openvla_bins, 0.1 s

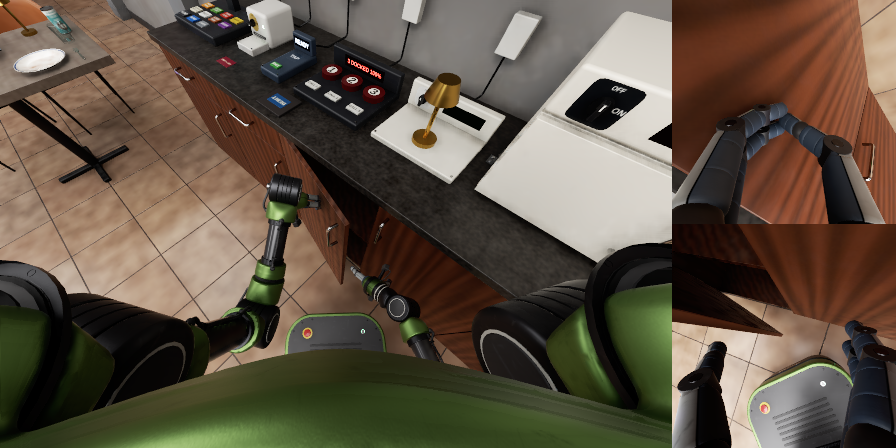R 133 202 861, 3 -6 100, 92 40 0, 126, tips 0 -75 146, 12 74 147, -12 74 147. L -76 -68 803, 51 4 86, -86 13 50, 0, tips 0 3 144, 12 -5 146, -12 -5 146. Camera 1457, 0 -48 -88

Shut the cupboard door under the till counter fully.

128 128 128 128 128 128 255 128 128 128 128 128 128 128 128 128 137 125 133 129 130 127 0 128 128 128 128 128 128 128 128 128
